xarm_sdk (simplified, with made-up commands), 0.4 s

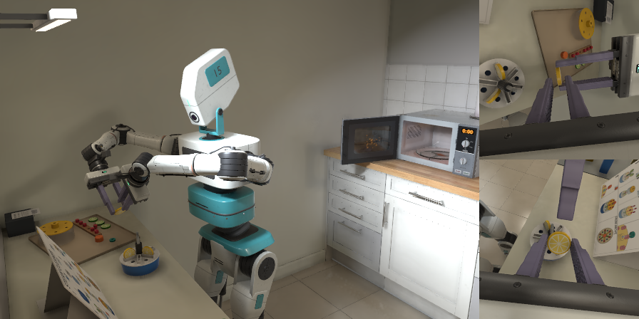R 432 -113 216, -1 71 -71, 100 1 0, 44. L 433 -66 252, 0 -71 -70, 1 -70 71, 23. Base. Camera 1006 1203 778, -64 -72 -27, -74 67 -3
right.set_servo_cartesian([432.1, -113.1, 216.1, 179.9, -45.0, 90.6])
right.set_gripper_position(289)
left.set_servo_cartesian([433.4, -65.8, 251.8, 134.8, 0.2, 0.5])
left.set_gripper_position(152)
base.move(0.0, 0.0, 0.0)

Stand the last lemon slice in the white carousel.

right.set_servo_cartesian([432.5, -113.4, 216.3, 179.9, -45.1, 90.6])
right.set_gripper_position(277)
left.set_servo_cartesian([433.3, -72.9, 245.1, 134.9, 0.2, 0.4])
base.move(-0.1, 0.0, 0.0)
